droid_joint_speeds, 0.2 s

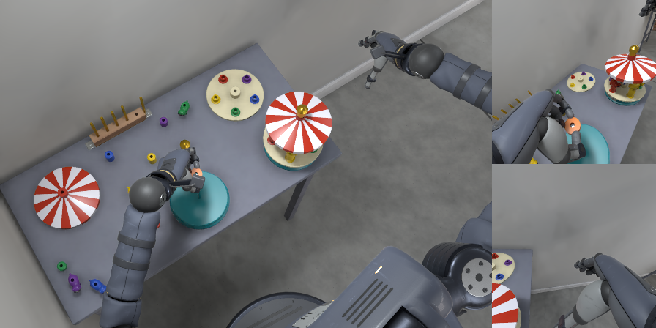R joints 106 73 -118 97 67 -42 68, 593 -421 1077, 13 27 -96, 90 -44 0, 96, tips 15 -12 123, 21 106 124, 4 106 125, -13 107 122, -28 104 102. L joints 34 30 -36 103 55 -71 26, 532 69 1008, -19 -38 -91, -91 40 2, 13, tips 17 -26 107, 18 -65 108, 6 -45 66, -10 -42 59, -22 -40 53. Torso joints 809. Base. Camera 124 202 2216, 30 -19 -94, -45 -89 4

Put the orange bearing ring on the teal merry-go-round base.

[0.00, 0.00, 0.00, 0.00, 0.00, 0.00, 0.00, 0.00, 0.000, 0.000, 0.000, 0.000, 0.000, 0.000, 0.000, 0.000, 0.000, 0.000, 0.000, 0.000, 0.000, 0.000, 0.000, -0.03, -0.01, -0.01, -0.04, -0.02, 0.06, -0.04, 0.90, 0.000, 0.000, 0.000, 0.000, 0.000, 0.000, 0.000, 0.000, 0.000, 0.000, 0.000, 0.000, 0.000, 0.000, 0.000, 0.000, 0.000, 0.000, 0.00]
